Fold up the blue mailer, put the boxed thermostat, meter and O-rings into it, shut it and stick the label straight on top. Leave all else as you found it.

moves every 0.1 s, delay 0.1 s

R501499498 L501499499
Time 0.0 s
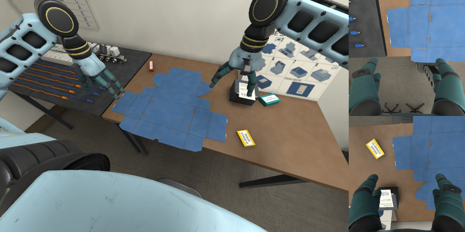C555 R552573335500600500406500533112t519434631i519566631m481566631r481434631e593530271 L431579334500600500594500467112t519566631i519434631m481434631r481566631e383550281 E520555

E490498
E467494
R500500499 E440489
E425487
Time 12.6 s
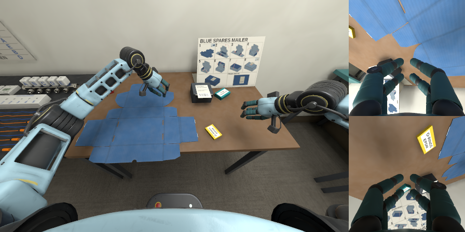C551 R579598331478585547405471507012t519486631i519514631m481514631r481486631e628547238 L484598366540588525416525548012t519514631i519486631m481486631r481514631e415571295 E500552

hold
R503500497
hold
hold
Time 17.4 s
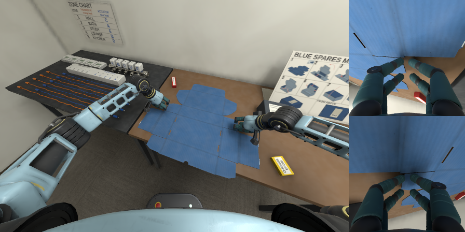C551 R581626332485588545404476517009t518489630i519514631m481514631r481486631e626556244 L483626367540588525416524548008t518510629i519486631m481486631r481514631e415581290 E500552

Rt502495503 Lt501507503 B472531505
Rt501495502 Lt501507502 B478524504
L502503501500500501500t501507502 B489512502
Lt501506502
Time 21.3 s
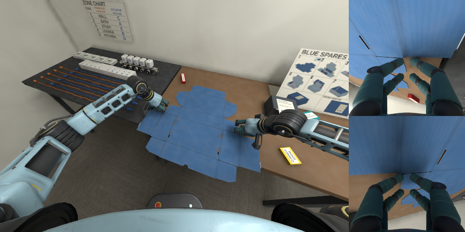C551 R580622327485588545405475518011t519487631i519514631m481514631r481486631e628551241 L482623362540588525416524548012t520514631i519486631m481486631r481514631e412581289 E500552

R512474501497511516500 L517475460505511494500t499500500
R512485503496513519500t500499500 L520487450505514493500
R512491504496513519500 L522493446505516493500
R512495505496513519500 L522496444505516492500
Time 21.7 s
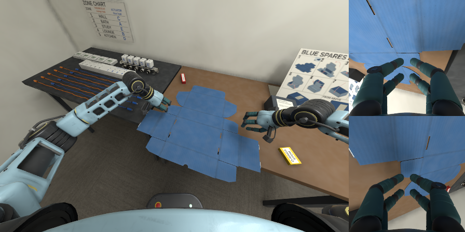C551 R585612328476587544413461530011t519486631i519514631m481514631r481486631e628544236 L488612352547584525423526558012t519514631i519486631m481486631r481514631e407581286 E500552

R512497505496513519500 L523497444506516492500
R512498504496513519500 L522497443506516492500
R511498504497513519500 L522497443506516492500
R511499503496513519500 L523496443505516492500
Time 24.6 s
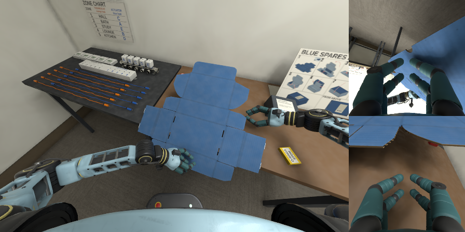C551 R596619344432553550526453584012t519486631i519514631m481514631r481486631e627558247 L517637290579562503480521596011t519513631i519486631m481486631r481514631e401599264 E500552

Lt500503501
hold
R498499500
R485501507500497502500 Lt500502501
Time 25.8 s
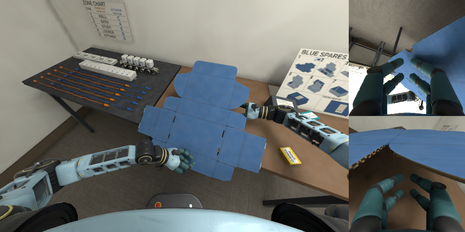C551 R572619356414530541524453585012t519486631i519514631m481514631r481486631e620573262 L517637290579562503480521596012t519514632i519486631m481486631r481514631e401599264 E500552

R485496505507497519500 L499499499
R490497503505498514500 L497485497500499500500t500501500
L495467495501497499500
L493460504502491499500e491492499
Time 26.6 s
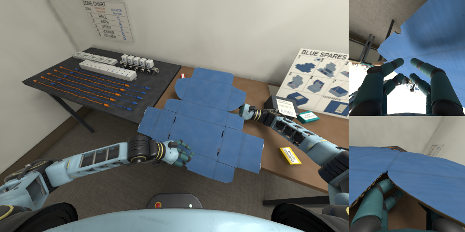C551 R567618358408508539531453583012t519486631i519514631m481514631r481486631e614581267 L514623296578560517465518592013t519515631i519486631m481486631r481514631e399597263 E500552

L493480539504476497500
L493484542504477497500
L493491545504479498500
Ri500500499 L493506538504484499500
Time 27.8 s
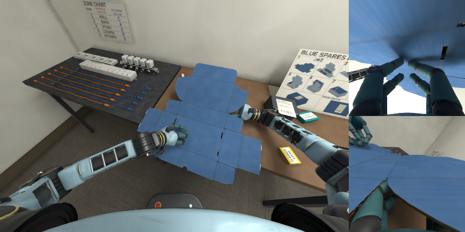C551 R565617357407505536526440576012t519486631i519514631m481514631r481486631e613582269 L509624322566553553431514571007t515509628i519486631m481486631r481514631e405604260 E500552

R491493495522493495500 Lt505508504
R492491493521493494500 Lt505509504
R493488490521494493500 Lt506509504
R494486486521494492500t499501501 Lt506510504i500499501
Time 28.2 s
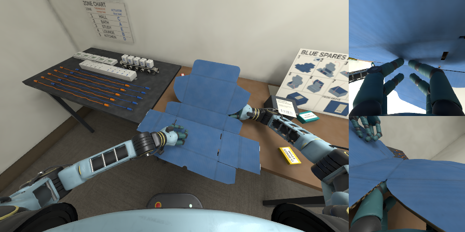C551 R563615355404502529516421559012t519486631i519513631m481514631r481486631e611583269 L509625322566554553431514571007t515510630i519487631m481486631r481514631e405604260 E500552

R494485484521494492500 Lt506510504
R494486483521493492500 Lt506511504
R494489483520493491500 Lt506511504
R494491483520493491500 Lt507511503
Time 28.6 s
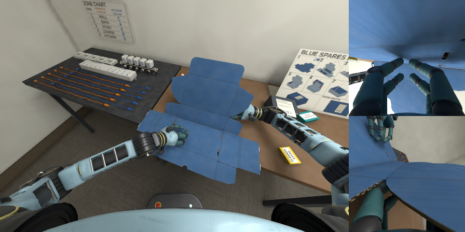C551 R561610350403504523505407537012t518487632i519515632m481514631r481486631e615581266 L510624322566553553432514572010t517511631i519486631m481486631r481514631e405604260 E500552

R494493483520493491500t501499499 Lt507512503
R494495482520493492500i500498499 Lt507512503
R494495482520493492500i500497499 Lt508512503
R494497482520493492500 Lt508512503
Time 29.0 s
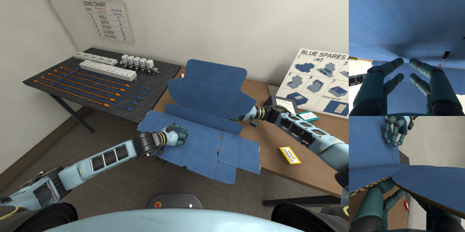C551 R559608343402510517493401514014t519486631i519516632m481514631r481486631e618578263 L510624322566553553432514572010t518512631i519486631m481486631r481514631e405604261 E500552

R494498483521493492500i500497499 Lt508513503
R494500483521493492500i500496499
R493501484520492492500i500496498
R492501484520492492500 Lt507513503
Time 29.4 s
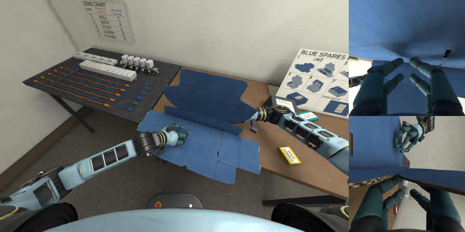C551 R557607338402515512484402491013t519486631i519515632m481514631r481486631e620575259 L510624322566553553432514572011t519512631i519486631m481486631r481514631e405604261 E500552

R492502484519491491500
R492502484519492491500 Lt507513503
R492502485519492490500 Lt506514503
R494501490514494493500
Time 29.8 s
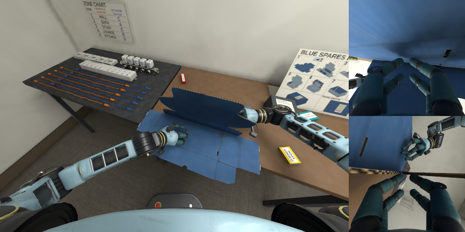C551 R555608331403523507476410463011t519486631i519513630m481514631r481486631e622573257 L510624322566553553432514572011t519513631i519486631m481486631r481514631e405604261 E500552

R496501495507496496500
Ri500499500
Lt506514503
R499500500i500500501
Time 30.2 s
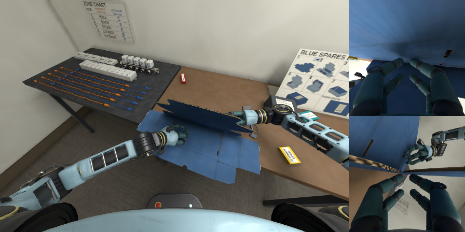C551 R554608329404527505474416453011t519486631i519513630m481514631r481486631e623571256 L510624322566553553432514572012t519513631i519486631m481486631r481514631e405604261 E500552

hold
R497502494505498496500
R494504488512496492500
R491506482517495489500i500501500
R491506480518494489500
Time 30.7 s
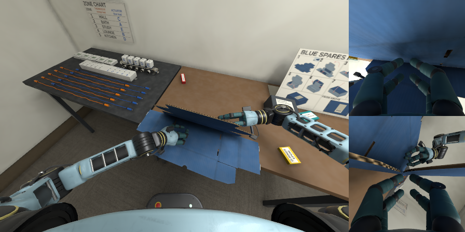C551 R553609328404529505472418450011t519486631i519513631m481514631r481486631e624570254 L510624322566553553432514572012t519513631i519486631m481486631r481514631e405604261 E500552

R493504485513495491500i500501500
R496502492507497495500 Lt506515503
hold
Ri500502501
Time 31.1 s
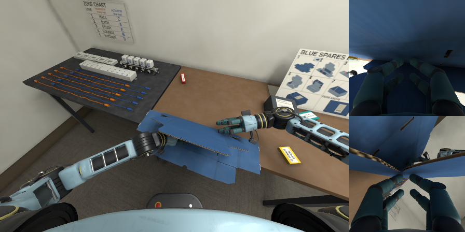C551 R551611322408539506467433434011t519486631i519513631m481514631r481486631e626565251 L510624322566553553432514572012t519514631i519486631m481486631r481514631e405604261 E500552

hold
hold
Rt500501501i500502501
hold
Rt500501500i500502500 Lt505514504
Ri500502500
hold
hold
hold
Lt506515503
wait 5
Ri500501500
Ri500500499
Ri500500499
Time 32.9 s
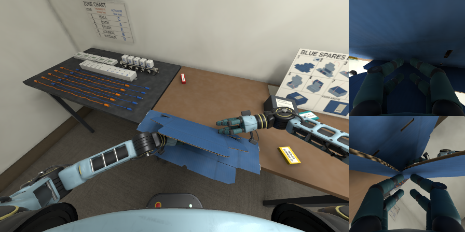C551 R551611321408540506467433433012t519486631i519515631m481514631r481486631e626565250 L510624322566553553432514572012t518514631i519486631m481486631r481514631e405604261 E500552

Rt500500499i500499500
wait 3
Rt500500501
hold
hold
Lt507515503
R500500505496502502500i500500501
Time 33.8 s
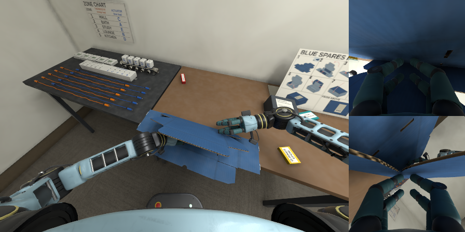C551 R551611321408540506467433433012t518486631i519514631m481514631r481486631e626565251 L510624322566553553432514572012t518514631i519486631m481486631r481514631e405604261 E500552

R502499509491504505500
R504497513487505508500
R505496515484506510500i500499500
R505496516482507511500
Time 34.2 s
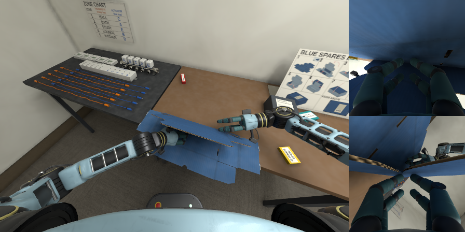C551 R552610324406534506469424443012t518486631i519514632m481514631r481486631e625567252 L510624322566553553432514572012t519514631i519486631m481486631r481514631e405604261 E500552

R505496517481508512500
R505496517481508511500
R506497517480508510500
R506498517480508510500i500500499
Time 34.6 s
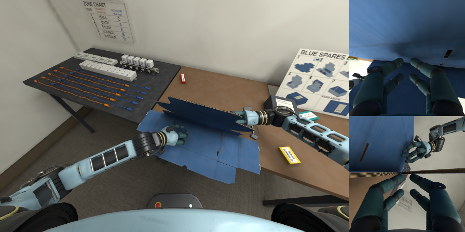C551 R554608329403524507475411462011t518486631i519513632m481514631r481486631e623571255 L510624322566553553432514572012t519514631i519486631m481486631r481514631e405604261 E500552

R506499518480509509500
R505500518480508509500
R505500518480508509500i500501500
R505501518480508509500 Lt506514502
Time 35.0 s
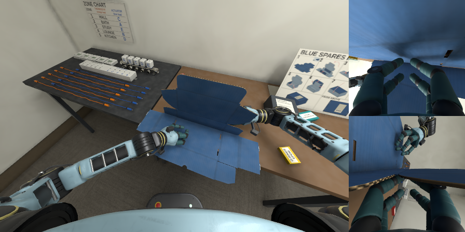C551 R557607335402516512483402487010t518486631i519513631m481514631r481486631e621574257 L510624322566553553432514572012t519514631i519486631m481486631r481514631e405604261 E500552

R506502518479507508500
R512503515480506504500
R521503510481504499500
R534502504482502493500
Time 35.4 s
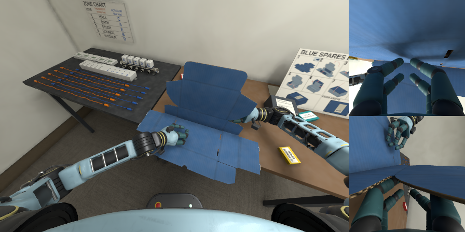C551 R560608341402511517492402516011t518486631i519514631m481514631r481486631e619576260 L510624322566553553432514572012t519514630i519486631m481486631r481514631e405604261 E500552

R545501499483500488500
R553501494485498484500 Lt506515504
R557501489486497482500
R553505481487499485500
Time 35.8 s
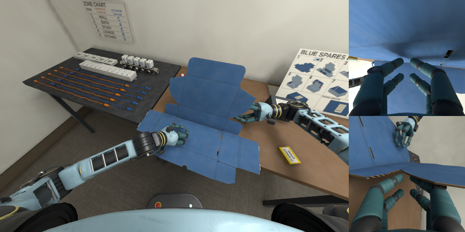C551 R577608341405528513478409535011t518486631i519514631m481514631r481486631e621572261 L510624322566553553432514572012t519514630i519486631m481486631r481514631e405604261 E500552

R545511473488502491500
R526517468491507501500
R508520468494511509500
R497516477497510509500
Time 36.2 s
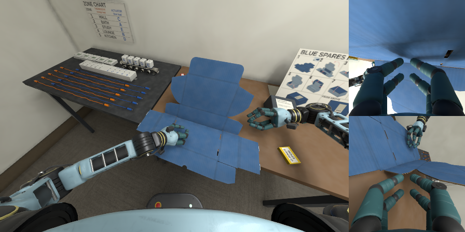C551 R591613331408536513473416547011t518486631i519514631m481514631r481486631e624567256 L510624322566553553432514572012t519514631i519486631m481486631r481514631e404604261 E500552

R496509489
R498504497499502502500
L497514501
Lt506514504
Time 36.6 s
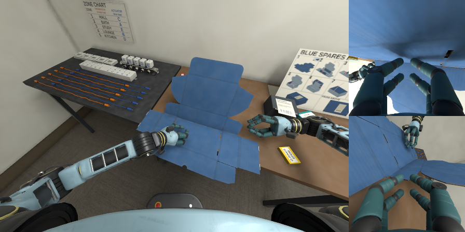C551 R590616327407531519483415551011t518486631i519514631m481514631r481486631e626564250 L510624322567553553432514572013t519514631i519486631m481486631r481514631e404604261 E500552

hold
hold
R498500502
R498501504
hold
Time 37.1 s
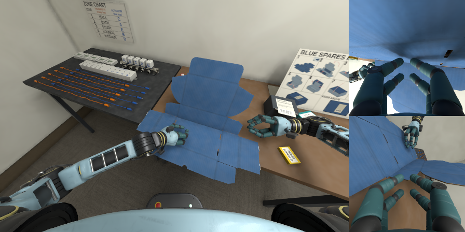C551 R590616327407530519483416551011t518486631i519514631m481514631r481486631e626564251 L510624322566553553432514572012t519514632i519486631m481486631r481514631e404604261 E500552

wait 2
Lt506514503
hold
R496501502
R481506506
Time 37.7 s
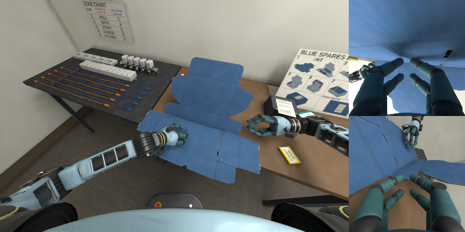C551 R590616328407530519483416551011t518486631i519514631m481514631r481486631e625565251 L510624322566553553432514572012t519514632i519486631m481486631r481514631e404604261 E500552

R465510510499500501500
R457509514 Lt506513502
R457505516
R460501515500501499500
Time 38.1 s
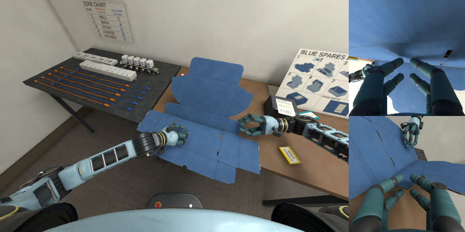C551 R581618330406530519483416551011t518486631i519514631m481514631r481486631e625567253 L510624322566553553432514572012t519514631i519486631m481486631r481514631e404604261 E500552

R464500513503501498500
R474501505509500495500
R484502497515499491500 Lt506514503
R492503492519499489500
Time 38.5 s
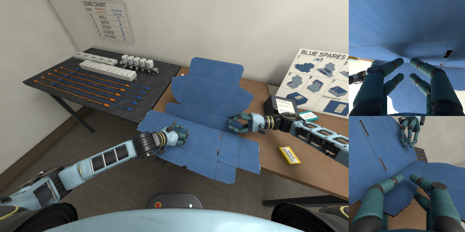C551 R568619334407532521481413546011t518486631i519514631m481514631r481486631e624569254 L510624322566553553432514572012t519514631i519486631m481486631r481514631e405604261 E500552

R495503490520499488500
R495503491519495489500
R496502492517491490500
R496503495515487490500
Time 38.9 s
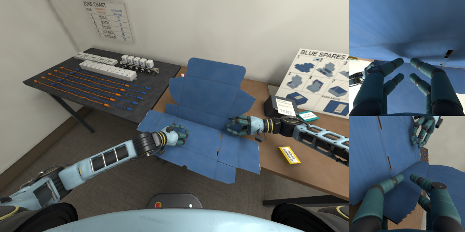C551 R566620330411538526468408523011t518486631i519514631m481514631r481486631e626564250 L510624322566553553432514572012t519514631i519486631m481486631r481514631e405604261 E500552

R497503497513484491500
R497503498513482491500
R497502497512482491500 Lt506513503
R498502498512482490500 Lt506513504
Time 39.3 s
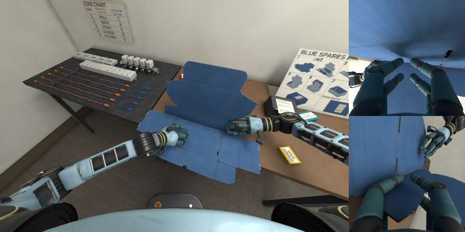C551 R565621328411544516456410500011t518486631i519514631m481514631r481486631e625565251 L510624322566553553432514572012t519514631i519486631m481486631r481514631e404604261 E500552

R498502499510481490500m500500499
R498501500509480490500e495505515
R498501501508480489500
R498501502508480489500
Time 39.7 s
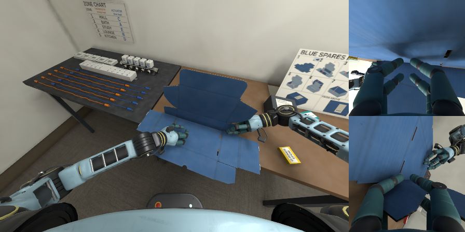C551 R565622327414551504449416480011t518486631i519514631m481514631r481486631e624568255 L510624322566553553432514572012t519514631i519486631m481486631r481514631e405604261 E500552

R498501502508480488500
R497501501507480488500
R497500501507481488500m500500501
R497500502505480489500t500499499
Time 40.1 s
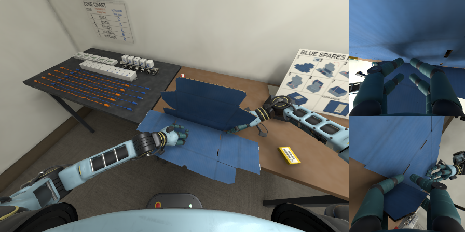C551 R565622327424564488446428457011t518486631i519514631m481514630r481486631e622569261 L510624322566553553432514572012t519514631i519486631m481486631r481514631e405604261 E500552

R497500504502479489500
R496499505500478490500
R496499506498478490500
R496499506498478490500m500503501 Lt506514503
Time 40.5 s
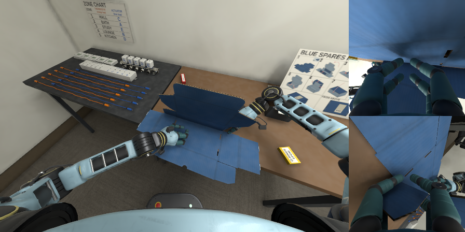C551 R565622327436572475449435443012t518486630i519514631m481512630r481486631e618571268 L510624322566553553432514572012t519514631i519486631m481486631r481514631e405604261 E500552

R496499505497478489500t500499500i500499500m500502501r500502499
R495499505497478489500t500502499i500494498m500496499r500507497
R495499505497478489500t500506498i500490496m500492497r500511496
R495499505497478490500t500507498i500489496m500491496r500511496
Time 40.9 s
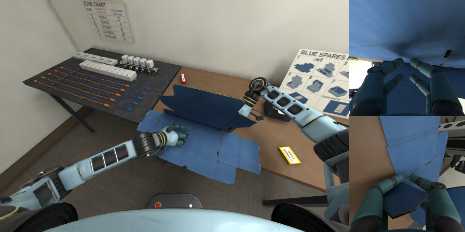C551 R565622329454578458458439433010t518486630i519512630m481510630r481488630e610572279 L510624322566553553432514572012t519514631i519486631m481486631r481514631e405604261 E500552

R495499505498480490500i500493497m500494497r500507497e478493525
R496500503498486493500t500501500i500499500m500499499r500502499e486491516
R497500502t500499501i500502501m500501501r500499500e493492510 Lt506514502
Rt500498501i500504502m500503501r500498501
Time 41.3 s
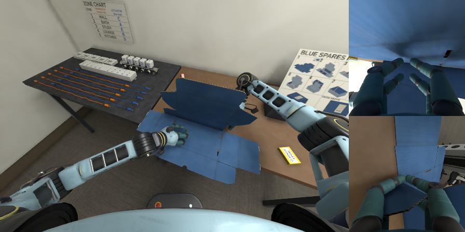C551 R564621330475581446469441425000t518491629i519505628m481506628r481493629e603570287 L510624322566553553432514572012t519513631i519486631m481486631r481514631e405604261 E500552

Rt500498501i500504502m500504502r500498501
R498501500500499500500t500498501i500504502m500505502r500498501
Ri500504501r500498501
Rr500498501
